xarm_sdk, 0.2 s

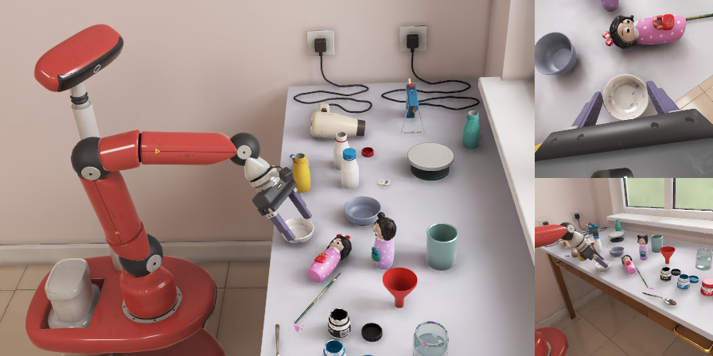R 494 -100 802, 52 -24 -82, -42 -91 1, 77. Camera 618 -1492 1942, -11 81 -58, 99 7 -8
arm.set_servo_cartesian([494.2, -99.9, 801.8, 179.6, -35.1, -24.4])
arm.set_gripper_position(595)

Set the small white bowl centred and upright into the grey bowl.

arm.set_servo_cartesian([506.6, -94.8, 824.9, 179.6, -35.2, -24.4])
arm.set_gripper_position(549)
